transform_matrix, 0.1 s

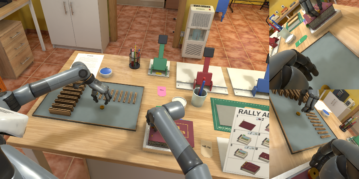R 615 -104 92, -1 -1 -100, 58 81 -2, 30, tips 17 24 123, 26 70 124, 6 69 125, -13 40 67. L 639 227 68, 0 2 -100, -41 91 2, 36, tips 16 -21 124, 26 -73 125, 6 -73 125, -13 -40 66. Base. Camera 12 -329 870, 66 37 -65, 50 -86 3
right matrix: -0.812 0.583 -0.012 0.615 0.584 0.812 -0.013 -0.104 0.002 -0.017 -1.000 0.092; gripper: 0.030; thumb: 0.017 0.024 0.123; index: 0.026 0.070 0.124; middle: 0.006 0.069 0.125; ring: -0.013 0.040 0.067
left matrix: -0.913 -0.409 0.002 0.639 -0.409 0.912 0.021 0.227 -0.010 0.019 -1.000 0.068; gripper: 0.036; thumb: 0.016 -0.021 0.124; index: 0.026 -0.073 0.125; middle: 0.006 -0.073 0.125; ring: -0.013 -0.040 0.066
base: 0.000 0.000 0.000

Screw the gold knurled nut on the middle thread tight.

right matrix: -0.984 0.178 -0.009 0.615 0.178 0.984 -0.007 -0.104 0.008 -0.008 -1.000 0.092; thumb: 0.017 0.023 0.123; index: 0.026 0.070 0.125; middle: 0.006 0.070 0.125; ring: -0.013 0.040 0.066
left matrix: -0.913 -0.409 0.001 0.639 -0.408 0.913 0.021 0.227 -0.009 0.019 -1.000 0.068; thumb: 0.017 -0.021 0.124; ring: -0.013 -0.041 0.066
